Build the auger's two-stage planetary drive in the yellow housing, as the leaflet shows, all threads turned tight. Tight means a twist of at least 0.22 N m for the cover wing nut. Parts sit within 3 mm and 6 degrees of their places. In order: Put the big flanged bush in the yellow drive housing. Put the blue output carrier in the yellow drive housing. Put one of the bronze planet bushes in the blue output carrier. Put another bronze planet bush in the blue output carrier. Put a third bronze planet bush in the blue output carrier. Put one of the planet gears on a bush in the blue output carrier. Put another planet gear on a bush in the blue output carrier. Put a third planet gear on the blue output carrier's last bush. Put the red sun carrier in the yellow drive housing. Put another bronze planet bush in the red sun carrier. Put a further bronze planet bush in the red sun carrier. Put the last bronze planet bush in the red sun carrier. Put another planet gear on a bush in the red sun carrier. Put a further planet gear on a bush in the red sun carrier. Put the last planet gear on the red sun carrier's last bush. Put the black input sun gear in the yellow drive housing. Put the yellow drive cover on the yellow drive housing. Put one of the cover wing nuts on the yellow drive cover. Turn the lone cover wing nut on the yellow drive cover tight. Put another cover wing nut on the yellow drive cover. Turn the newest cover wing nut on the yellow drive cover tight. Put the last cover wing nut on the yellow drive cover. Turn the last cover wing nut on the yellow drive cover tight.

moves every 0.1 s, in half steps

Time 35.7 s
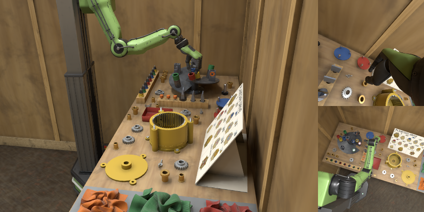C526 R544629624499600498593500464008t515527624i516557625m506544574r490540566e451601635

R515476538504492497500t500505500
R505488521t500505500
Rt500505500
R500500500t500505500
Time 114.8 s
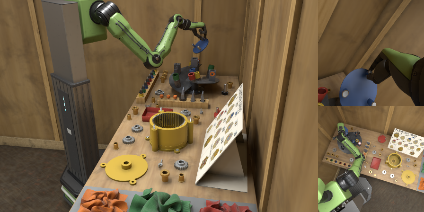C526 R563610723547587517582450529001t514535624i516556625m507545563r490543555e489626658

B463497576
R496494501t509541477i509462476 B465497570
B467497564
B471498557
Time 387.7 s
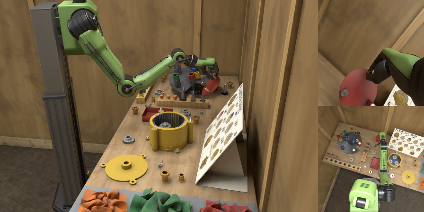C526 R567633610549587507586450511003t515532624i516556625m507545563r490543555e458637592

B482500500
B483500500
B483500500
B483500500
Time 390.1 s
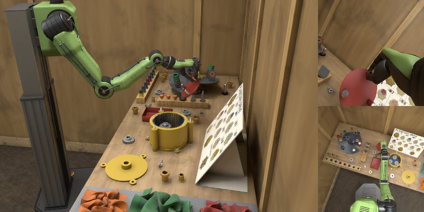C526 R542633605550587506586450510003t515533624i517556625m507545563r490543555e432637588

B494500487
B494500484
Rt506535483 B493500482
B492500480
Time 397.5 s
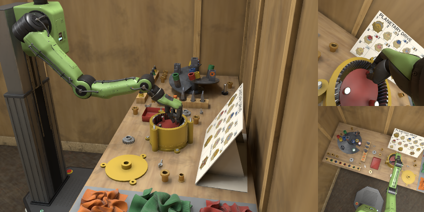C526 R517665556513599498598487483000t515536623i516559626m507545563r490543555e415628570

R502504500500500498500
R502504500498500498500t505531485i506467483
R502504500498500498500
R502504500498500498500
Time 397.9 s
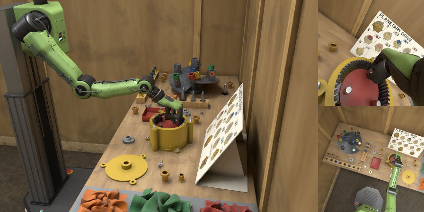C526 R518667556514599498598486483000t515537623i516559626m507545563r490543555e415628570

R502504500
R504504499501500496500
R504504499
R504504499499500496500
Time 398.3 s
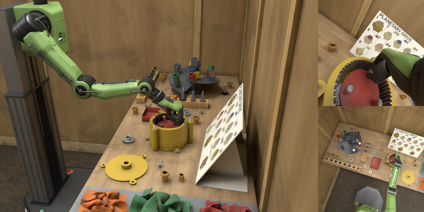C526 R519668556516599498597484483000t515538623i516559626m507545563r490543555e415628570

R504504499t506529486i506467483
R504506499
R504506501500500498500
R502508498
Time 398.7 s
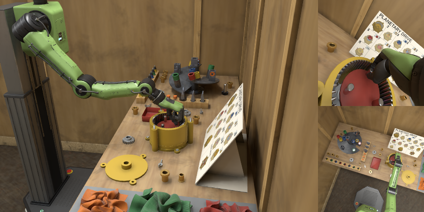C526 R520668556517598497597482484000t515538622i516560627m507545563r490543555e415628570

hold
hold
hold
hold
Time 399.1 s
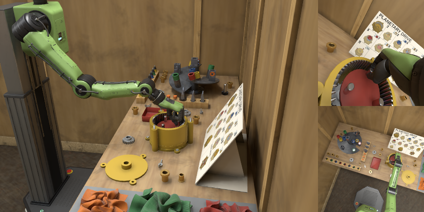C526 R520668555518598497597482483000t515538622i516560627m507545563r490543555e415628569

Rt506527487
hold
hold
R500496500500500502500
hold
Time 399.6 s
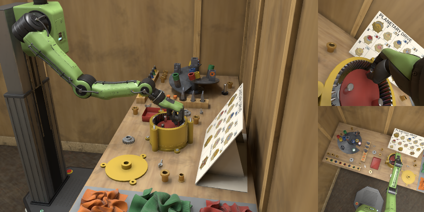C526 R520668555517599497597483484000t516538623i516560627m507545563r490543555e415628569

R502498500i506466482
hold
hold
R500494500500500502500
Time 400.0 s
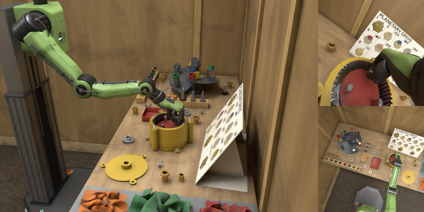C526 R520668555516599497597483484000t516538623i516560626m507545563r490543555e416627569

hold
Ri507465481
hold
R500502500500500498500t504522490i505471486
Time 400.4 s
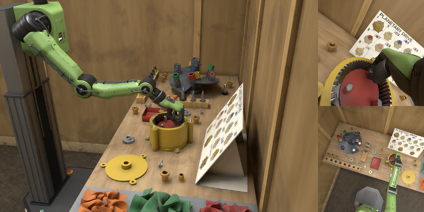C526 R520668555516599497597484484000t516537623i516559626m507545563r490543555e416627569

Rt502509497i502488496
Rt500499500i500501500
Rt500498500i500502500
Rt500497500i500503500
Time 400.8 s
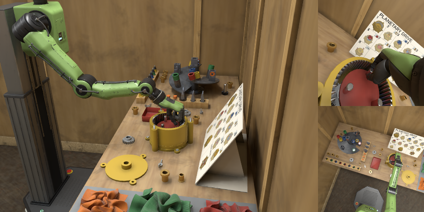C526 R520668555516599497597484484003t515535623i516561627m507545563r490543555e416627569

Rt501497500i500503500
Rt500498500
Ri499504500
R502498500500500498500t500501500i499505500
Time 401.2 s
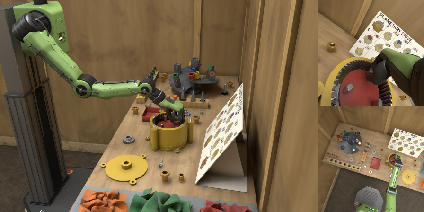C526 R520668555516599497597483484005t516533623i516561626m507545563r490543555e415627569

R498482502501500496500
R492462503i499506501
R481444504i500503500m500500501r500500501
R473432505500500502500t499499501i500499500m500500502r500498505
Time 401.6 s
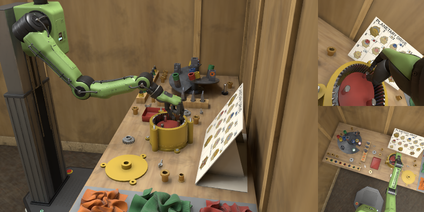C526 R517659556518598497597481483007t516534623i515566626m507545563r490543556e414629570

R473438505t499498501i500497499m500499507r500499505
R479454505m500499504r500499505
R490476503i500498499m499499507r500499505
Rt500499501m499500505r500499505
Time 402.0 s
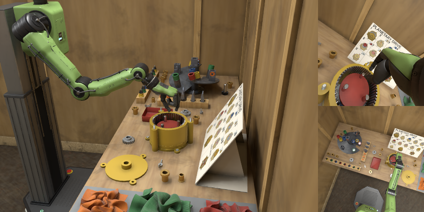C526 R513651557518598497597482483006t515532624i515564625m506543570r490541563e412630570

Ri500499500m499500505r500499504
hold
Rm500500502
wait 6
R497500490502504502500t500493500i500506500
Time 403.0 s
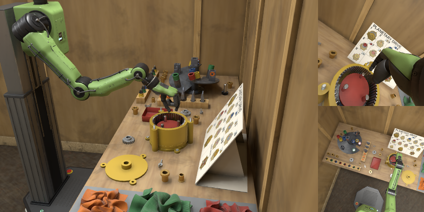C526 R514651557517598497597482483007t515531625i515563625m506543574r490540566e412630570

R493498475504510502500
R489498456508518503500
R485498442509524505500
R482496433509528505500
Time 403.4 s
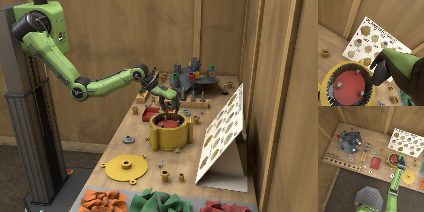C526 R511651549515599500595486471016t515525625i515568625m506543574r490540566e412629565

R481494429509530505500
R479492427510532503500
R479490427510532503500
R478490433508530503500
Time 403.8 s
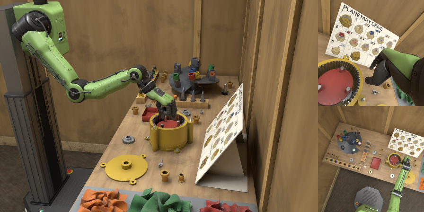C526 R507649534512599504586492450017t515525625i515569625m506543574r490540566e411627556

R481488441506526501500
R485490456504520501500
R490492470502514500500
R494498485
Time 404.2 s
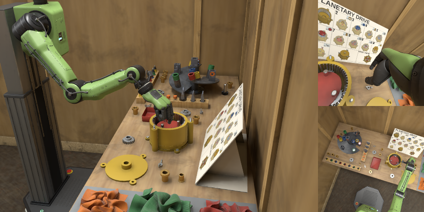C526 R504647524512599506577494437017t515525625i515569625m506543574r490540566e411626551

hold
hold
hold
B504500500
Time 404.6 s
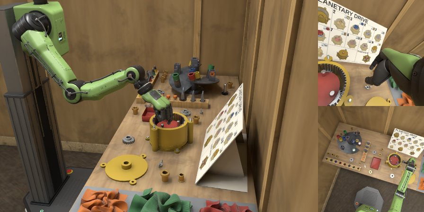C526 R504647523512599506577494437017t515525625i515569625m506543574r490540566e411626550

B517500500
B533500500
R508506499 B545500500
B549500500
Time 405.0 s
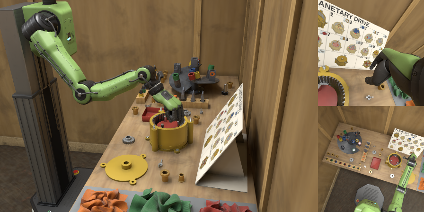C526 R518647521512599506577494437017t515525625i515569625m506543574r490540566e422626548

B544500500
B530500500
hold
hold
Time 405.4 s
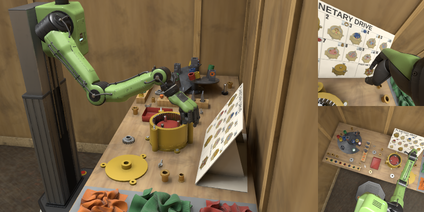C526 R529648519512599506577495437017t515525625i515569625m506543574r490540566e435626546

hold
hold
hold
hold
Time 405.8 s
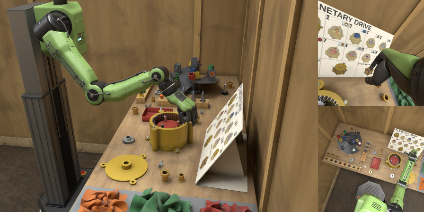C526 R528648519512599506577494437017t515525625i515569625m506543574r490540566e435626546

hold
hold
hold
hold
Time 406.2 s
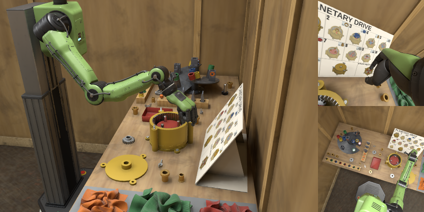C526 R528647519512599506577494437017t515525625i515569625m506543574r490540566e435626546

R500502498
R496508487502506500500
R491518473504512501500
R486530454504518501500
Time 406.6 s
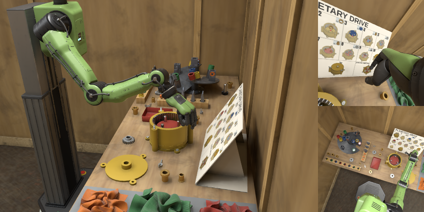C526 R527650515512599507573496432017t515525625i515569625m506543574r490540566e434626545

R482540439506524499500
R475546428506530499500
R470546422506532499500
R464544419504532499500
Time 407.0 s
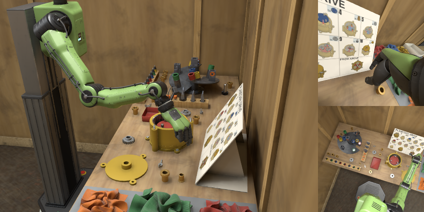C526 R522660500515599509557499418017t515525625i515569625m506543574r490540566e431625538

R460540418504530497500
R461536426502528496500
R464530435502526496500
R472520452502520498500
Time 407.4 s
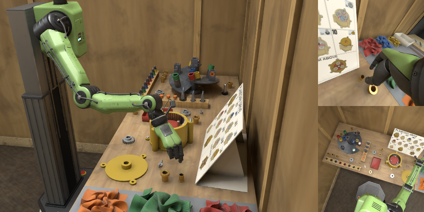C526 R515667485519598508540500408017t515525625i515569625m506543574r490540566e427624532

R480512467500512498500
R490506483500506500500
hold
hold
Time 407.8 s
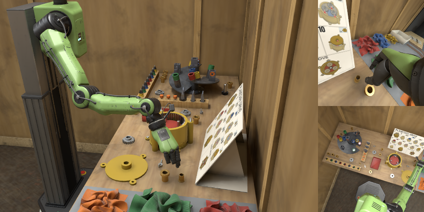C526 R513668482519598508536500407017t515525625i515569625m506543574r490540566e426623530

hold
hold
R507518505500494500500
R519536508500490500500
R527552511500486500500
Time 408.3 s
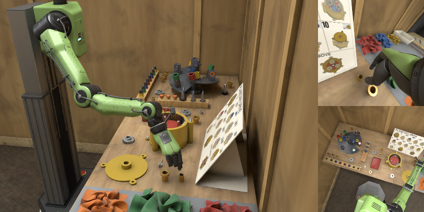C526 R516673483519598509540500408017t515525625i515569625m506543574r490540566e428623532

R527556511500486500500
R519550508500488500500
R511536505500492498500
R504526502
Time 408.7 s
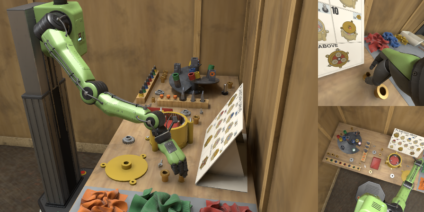C526 R519683485518598510547500412017t515525625i515569625m506543574r490540566e433620534

R500522502500498500500
R500518500500496500500
R500516500
R500510500
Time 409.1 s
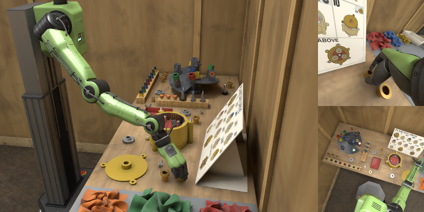C526 R519687485518598510549500413017t515525625i515569625m506543574r490540566e435619534

hold
hold
Rt500506500i499496500
Rt500507500i499495500
Rt500507500i500495500
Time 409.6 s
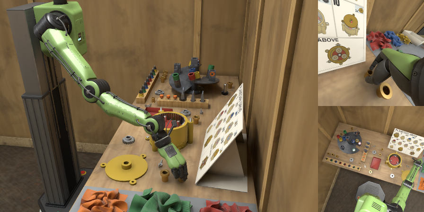C526 R519687485518598510549500413011t515529625i515566626m506543574r490540566e435618534

Rt500506500i501494500
Rt500506500i501494500
Rt500503499i500497499
Rt501507497i501493497m500500498r500500498
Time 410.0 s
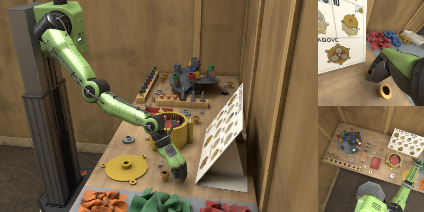C526 R519687485518598510549500413006t515532625i515563626m506543574r490540566e435618534

Rt501511496i501489496m500500497r500500497
Ri501490497m500500497
Rm500500497r500500497
Rm500500497r500500497
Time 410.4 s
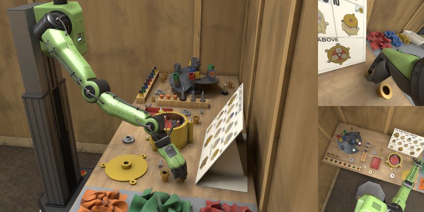C526 R519687485518598510549500413005t515533624i515562625m506544571r490540563e435618534

Rm500500497
Rm500500497r500501497
hold
Rm500500497r500501497
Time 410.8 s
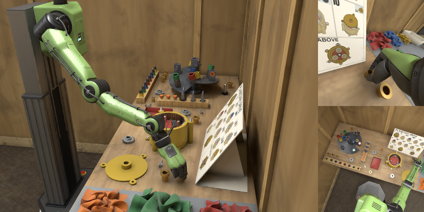C526 R519687485518598510549500413005t515533624i515562625m506544567r490541559e435618534

R500498500
R500488500500502500500m500500497r500501498
R500476502
R504456513
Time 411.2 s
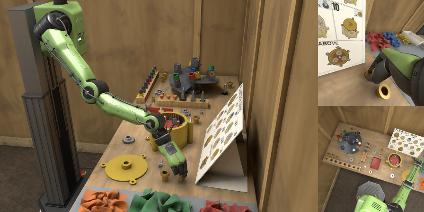C526 R519683485518598510548500412005t515533624i515562625m506544564r490542556e434619534

R510440530500498502500m500501498r500501499
R517434555500490502500
R518440577500484502500
R515444589500482502500
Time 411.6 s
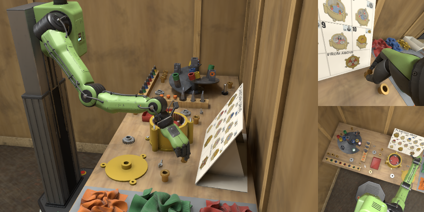C526 R522670498516598511554500416006t515533624i515562625m506545563r490543556e431624537

R509444590500480502500
R502444591500480502500
R497442590500480502500
R486448593502480502500
